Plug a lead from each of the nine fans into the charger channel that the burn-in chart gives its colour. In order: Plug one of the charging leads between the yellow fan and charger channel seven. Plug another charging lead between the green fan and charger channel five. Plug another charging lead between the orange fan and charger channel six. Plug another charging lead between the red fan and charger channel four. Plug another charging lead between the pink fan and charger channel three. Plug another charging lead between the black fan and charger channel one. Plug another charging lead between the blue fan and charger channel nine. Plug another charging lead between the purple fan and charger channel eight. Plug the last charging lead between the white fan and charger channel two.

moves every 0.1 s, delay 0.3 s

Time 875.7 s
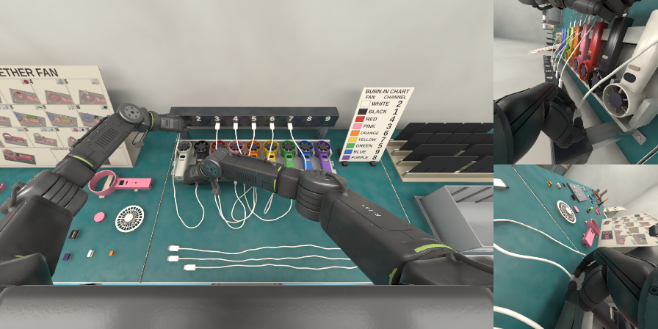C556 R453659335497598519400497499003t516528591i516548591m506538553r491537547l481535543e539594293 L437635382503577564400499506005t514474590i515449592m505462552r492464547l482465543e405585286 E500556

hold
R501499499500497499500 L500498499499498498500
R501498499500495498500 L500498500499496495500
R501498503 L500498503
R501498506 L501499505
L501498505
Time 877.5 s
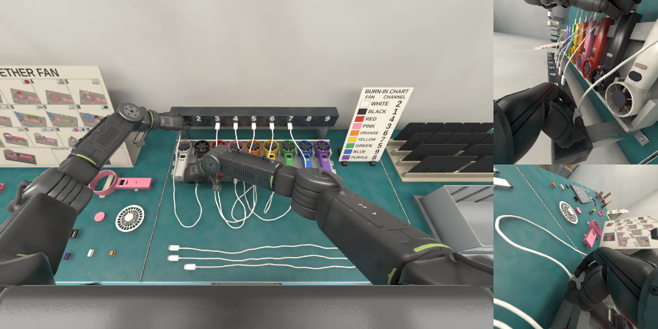C556 R453659337498598519400499495003t517527591i516548591m506538553r491537547l481535543e536593294 L437635384504577563400504502005t516473590i515449592m505462552r492464547l482465543e407585287 E500556

hold
hold
hold
hold
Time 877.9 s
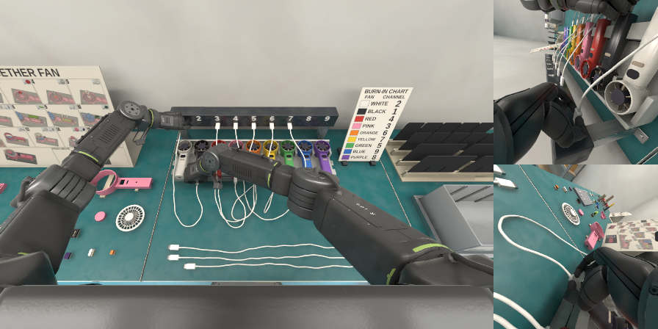C556 R453659339498598519400499491003t517527591i516548591m506538553r491537547l481535543e534592295 L436635386504577563400501505005t517473590i515449592m505462552r492464547l482465543e408584290 E500556

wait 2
R502500505500497499500t499518490i503484489 L501500504500501503500t499482490i504518489
R501500507500495498500t499520488i504482487 L501500506500503505500t499480488i504519487
Rt499521487i504481486e490492503 Li504520487
hold
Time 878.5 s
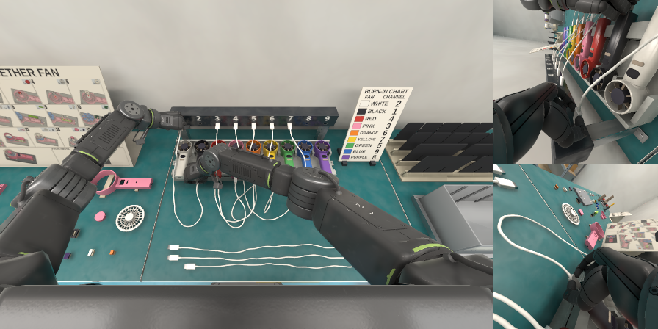C556 R453659339498598519400499491003t518527591i516547591m506538553r491537547l481535543e534592295 L436635386504577563400501505005t517473590i515449592m505462552r492464547l482465543e408584290 E500556

R502499505500499500500
hold
hold
hold
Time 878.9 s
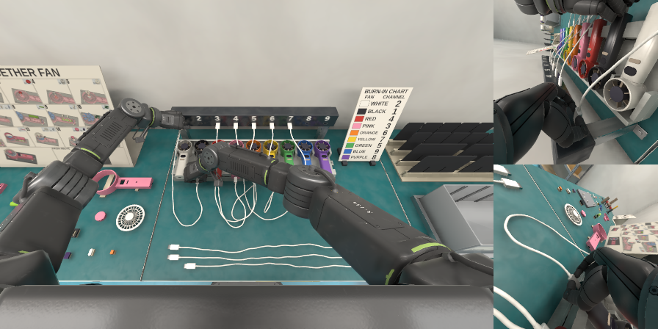C556 R453659339499598519401501486002t518527591i515547591m506538553r491537547l481535543e532590296 L436634386502578563400497507005t517473590i516449592m505462552r492464547l482465543e409583292 E500556

hold
R501501506 L502501507500499500500
R501501508500499499500 L502502508500499499500
L502502508
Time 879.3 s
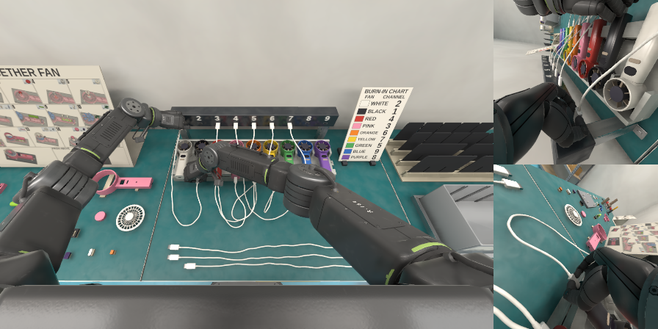C556 R453659340498598519401501485002t518528591i515547591m506538553r491537547l481535543e532590296 L436634386502578563400497508005t517473590i516449592m505462552r492464547l482465543e409583292 E500556

hold
Rt497522486
hold
hold
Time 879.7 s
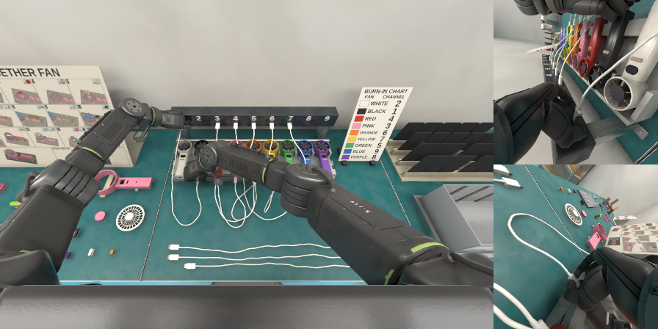C556 R453659340499598519401502485002t518527591i515547591m506538553r491537547l481535543e530589296 L436635387502578563400498507005t517473590i516449592m505462552r492464547l482465543e410583293 E500556

hold
R502500503t498516491i503485490 L501500502t499485492i502515491
R502500502t499505498i501495498 L501500501t500495498i501505498
R502500501t500499500i500501500 L502501500t500501500i500499500
R502500500t500498500 L502501499t500502500
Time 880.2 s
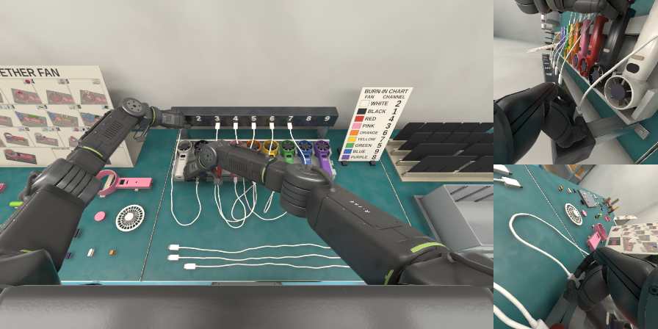C556 R453659340499598519401502485002t518528591i515547591m506538553r491537547l481535543e530589296 L436635388502578563400498507005t517473590i516449592m505462552r492464547l482465543e411583293 E500556

Rt499497500i499502500 Lt500502500i499498500
Rt500497500i500502500 L501499498t500503500i500497500
R501498497t499496500i499506500m500499502r500500501l500500501 L501498497500500500500t499505500i499495500m500501502r500500501l500500501
Rt497498500m500499505r500499503l500499503 Lt498504500m500501506r500502503l500501503
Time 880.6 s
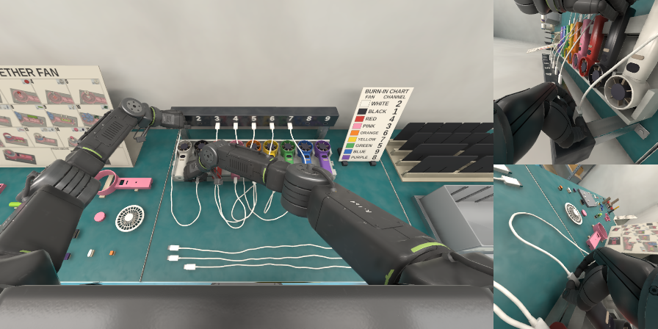C556 R453659340499598519401502485004t519526591i516549591m506538553r491537547l481535543e531589295 L437635387502578563400498507007t517474590i516448592m505462552r492464547l482465543e410583291 E500556

Rt497500500r500498506l501497504 Lt498501501m500502506r500502505
Rt497501500m500500505r500499503l501499503 Li499499500m500501506r500501503l501501504
Rm500500505r500498503 Lt499499500m500500505r500500502l500500503
R501497497t499499500i500501500r500498503l500500501 L501497497t499501500i499499500r500500502
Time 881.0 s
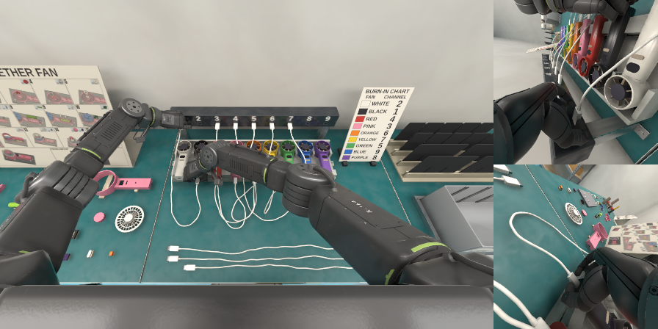C556 R453659339499598519401502485010t518523591i515554591m506537555r492536548l481535544e531589294 L437635386502578563400498507013t516479590i515444592m505463554r492464548l481466544e409583290 E500556

R501494496l500500501 L501494495
R502488495i500501500r500500502l500500501 L501490492t500501500i500499500r500500502l500500501
R504482492500501500500l500500501 L501485488500499500500r500500502
R511478488500504500500r500501501l500500501 L499484481499496499500r500501502l501501502
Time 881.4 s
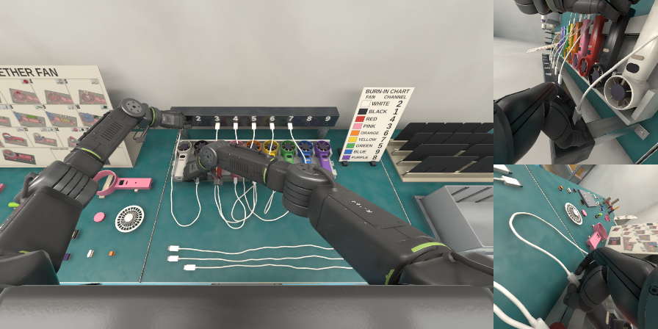C556 R453659339499598519401502485010t515523591i514555592m506537561r492534553l482533547e531589294 L437635386503578563400498507013t514479591i514443592m505464561r492466552l481466548e409583290 E500556

R521479484500509500500l500500501 L498487474499492499500
R532481480500514500500l500500501 L497493466498488498500r500500501
R540484476500518500500 L496499461497483498500e466494467
R546485475500521501500l501500501 L495502457497481497500e466490465
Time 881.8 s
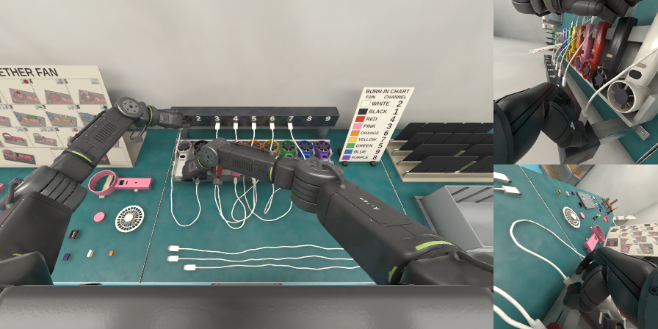C556 R454655337499598519401502485011t515523591i514556592m506537562r492533555l482533548e538589296 L437631383502578563400498506015t514480591i514442592m505464562r492466554l481466549e403583286 E500556

R548487475500522501500 L495504456496479496500
R550490477500523500500 L495504455496479496500
R551493480500523500500 L496504455496479496500
R553496482500523500500 L495504456497479496500
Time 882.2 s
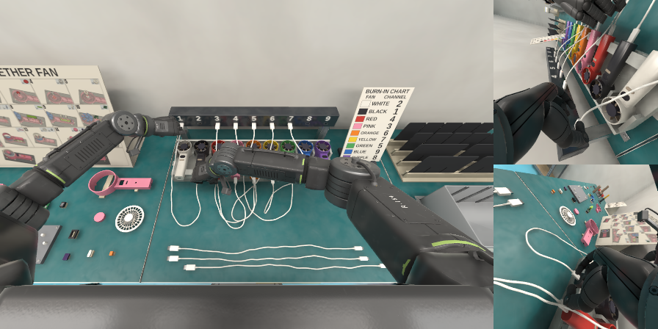C556 R467648330503598520400502506011t515522591i514556592m506537562r492534555l482533549e557589298 L434630370491580560401499486015t514480591i514442592m505464562r492466556l482467550e391581274 E500556

R554498484500523500500 L495504456497479496500
R554500484500523499500 L495504457497479497500
R554501484500523499500 L494505457496478497500
R554501484501523499500 L493506458496478497500
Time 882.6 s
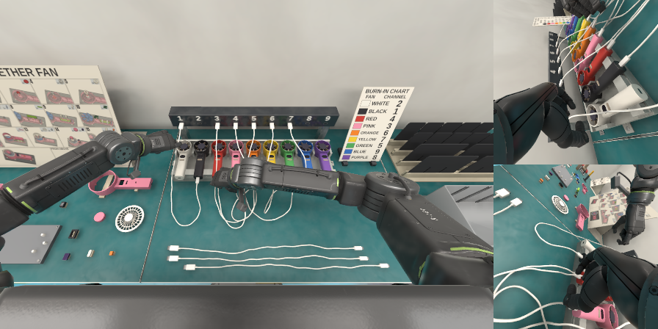C556 R484645323508598518406501533011t515522591i514556592m506537562r492534555l482533550e576594290 L431632354480583552408502461015t514480591i514442592m505464562r492466556l482467550e382578261 E500556

R555501484501523500500e537498469 L492508459496478497500
R555500484501523500500 L491510459497479497500
R555500484500523499500 L490512460497479498500
R556500484500523499500 L490514459497479498500
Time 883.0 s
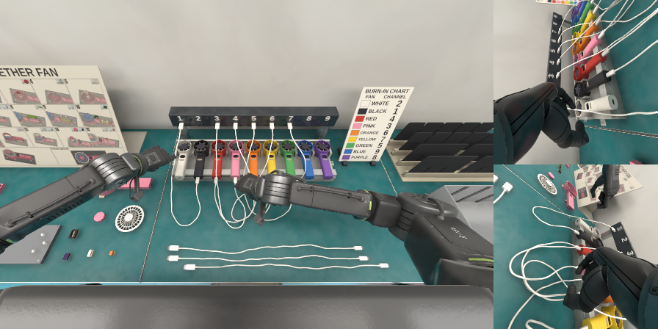C556 R501645318512598516417501555011t515522591i514556592m506537562r492534555l482533550e590596279 L429633341472586543419504441015t514480591i514442592m505464562r492466556l482467550e378578250 E500556

R558501484500524499500 L490515458496478498500
R559501483500523499500 L489515457496478497500
R558501483500522499500 L489515457496479497500
R551501485500519499500 L490513462497482498500
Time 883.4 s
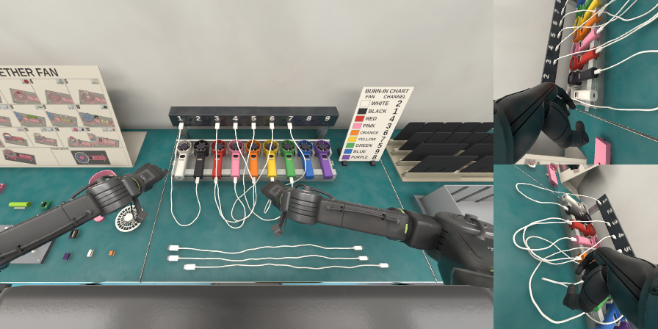C556 R520644313516598513435500576011t515522591i514556592m506537562r492534555l482533550e602594268 L425637326465588532437504422015t514480591i514442592m505464562r492466556l482467550e377577241 E500556

R540501488501515499500 L492510470497487499500
R525500492500510499500 L495507481498491500500
R513500496
Re502496501 L499501496499498500500
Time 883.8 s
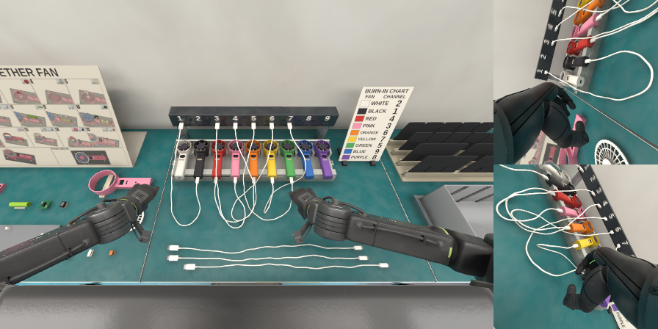C556 R542644306519598508461500592011t515522591i514556592m506537562r492534555l482533550e613587256 L421643310462591518462502408015t514480591i514442592m505464562r492466556l482467550e375576234 E500556

hold
hold
L500500499
hold
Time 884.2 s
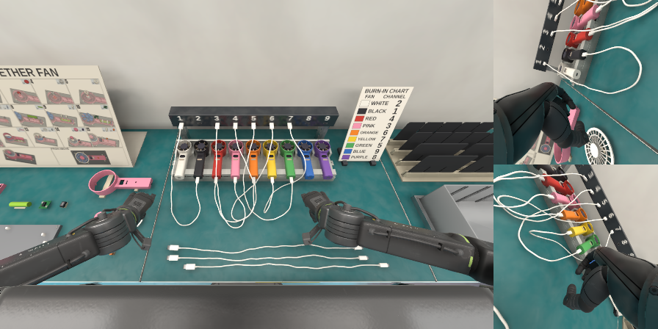C556 R548644305520598506469500595011t515522591i514556592m506537562r492534555l482533550e616584253 L420645305461591514469501405015t514480591i514442592m505464562r492466556l482467550e376576232 E500556

hold
R499500499 L499500500
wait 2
R500500499 L500500499
hold
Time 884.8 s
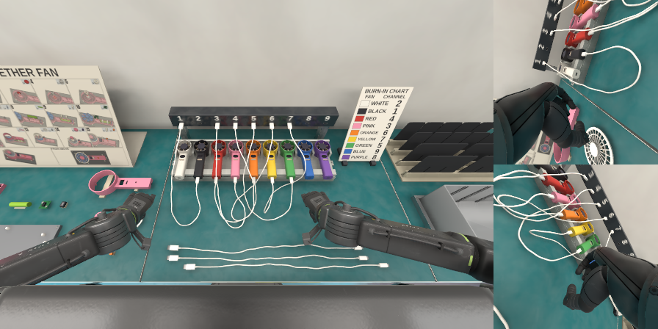C556 R548645304520598506469501595011t515522591i514556592m506537562r492534555l482533550e616584253 L419645305461591513469500405015t514480591i514442592m505464562r492466556l482467550e375576232 E500556

hold
B500497500
B500487500
B500474500
B501462500
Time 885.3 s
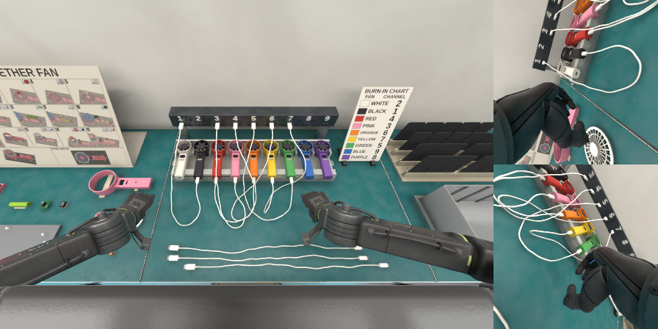C556 R548645304520598506469501595011t515522591i514556592m506537562r492534555l482533550e616584253 L419645305461591513469500405015t514480591i514442592m505464562r492466556l482467550e375576232 E500556

B501452500
B501444500
B501440500
B501439500
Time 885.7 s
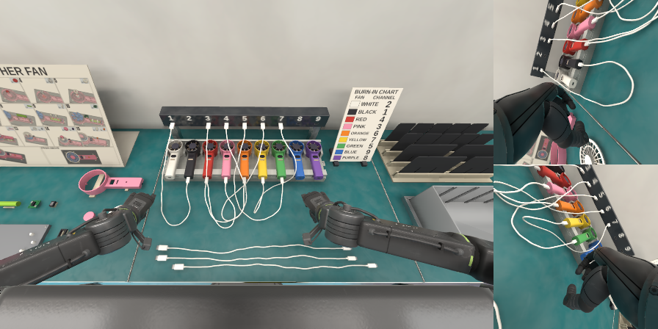C556 R549645304520598506469501595011t515522591i514556592m506537562r492534555l482533550e615584253 L420645305462591513469500405015t514480591i514442592m505464562r492466556l482467550e375576232 E500556

B501441500
B500446500
B500454500
B501465500
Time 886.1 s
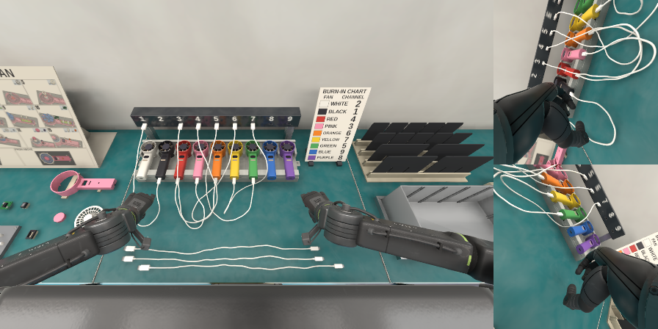C556 R548645304520598506469500595011t515522591i514556592m506537562r492534555l482533550e616584253 L419645305461591513469500405015t514480591i514442592m505464562r492466556l482467550e375576232 E500556

B501477500
hold
hold
hold
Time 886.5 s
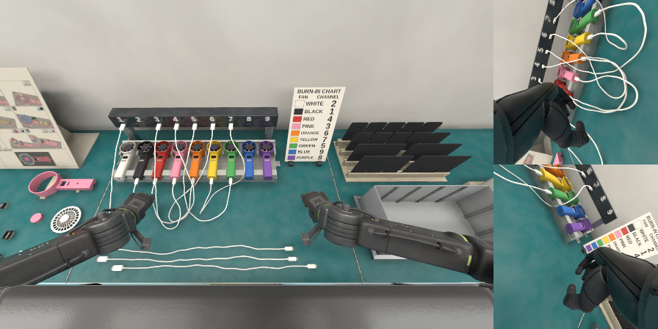C556 R547645305520598506469500595011t515522591i514556592m506537562r492534555l482533550e613584254 L418645305461591513469500405015t514480591i514442592m505464562r492466556l482467550e372576232 E500556

hold
hold
hold
hold
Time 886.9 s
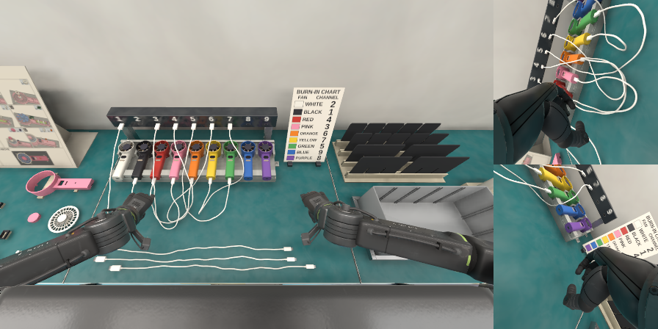C556 R549645304520598506469501595011t515522591i514556592m506537562r492534555l482533550e617584254 L419646305462591513469500405015t514480591i514442592m505464562r492466556l482467550e376575232 E500556

hold
hold
Le503506494
L501499499e509517482
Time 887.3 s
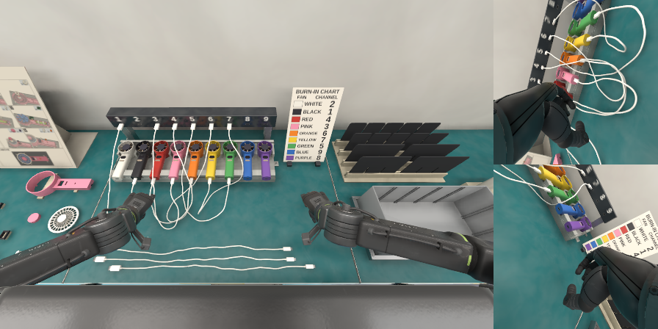C556 R548645304520598506469501595011t515522591i514556592m506537562r492534555l482533550e616584253 L419645305461591513469500405015t514480591i514442592m505464562r492466556l482467550e375576232 E500556

Le517528471
Le524535464
Le531539462
L499500499e538542462
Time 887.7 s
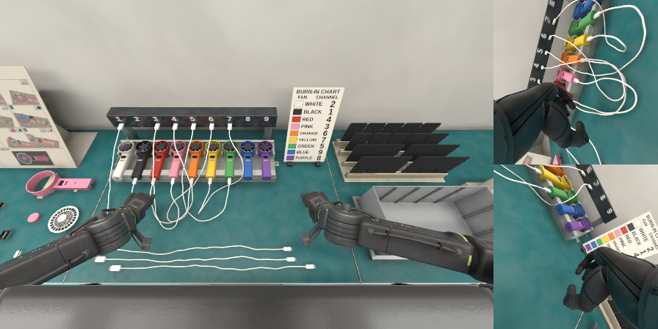C556 R548645304520598506469501595011t515522591i514556592m506537562r492534555l482533550e616584253 L419645305462591513469500405015t514480591i514442592m505464562r492466556l482467550e377578230 E500556

Le545542464
Le551541468
Le557540473
Le561538478
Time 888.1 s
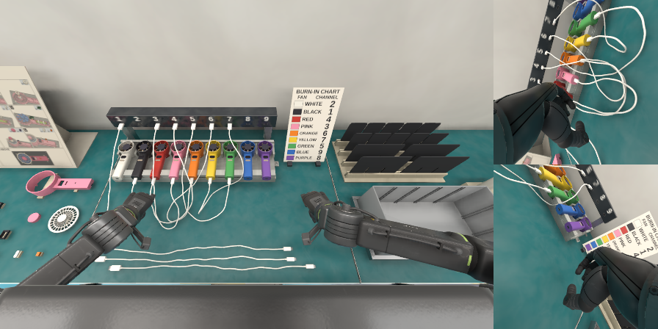C556 R548645305520598506469501595011t515522591i514556592m506537562r492534555l482533550e616584254 L419645305462592513469500405015t514480591i514442592m505464562r492466556l482467550e386591217 E500556

Le556531485
hold
hold
hold
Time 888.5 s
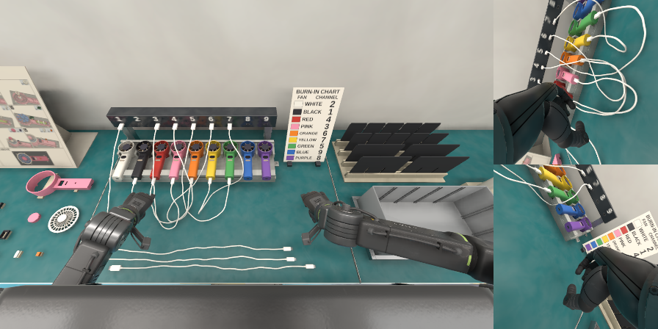C556 R548645305520598506469501595011t515522591i514556592m506537562r492534555l482533550e616584254 L419645305462592513469500405015t514480591i514442592m505464562r492466556l482467550e405605207 E500556

hold
R500501493500501500500 L496501493500499501500
R500503485500502500500 L492503484501497503500
R500506471500505500500 L485506471501495506500e514490469
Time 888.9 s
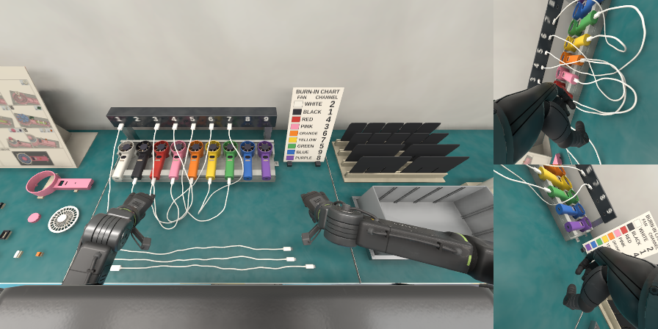C556 R548645305520598506469500595011t515522591i514556592m506537562r492534555l482533550e616584254 L419645305462591513469500405015t514480591i514442592m505464562r492466556l482467550e414609205 E500556

R501508459500507500500 L479508459501493508500
R501510450500509500500 L475510451501491509500
R500512446500509500500 L473511447502490510500
R499513445500510500500e494516456 L472512446502490511500
